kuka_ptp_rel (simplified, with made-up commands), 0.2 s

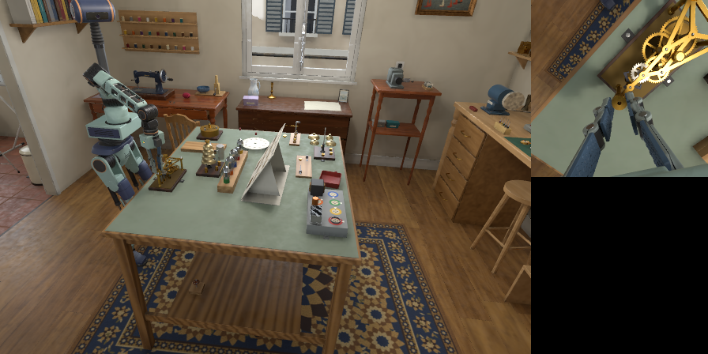R joints 70 54 47 77 -40 66 -171, 460 -411 128, 0 0 -100, 48 88 0, 23. Torso joints 421. Base. Camera 1183 -1716 890, -12 86 -50, 99 15 2

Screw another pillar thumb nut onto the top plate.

PTP_REL {A1 0.07, A2 -0.10, A3 0.01, A4 0.22, A5 0.00, A6 -0.12, A7 0.07}
GRIP(0.1)
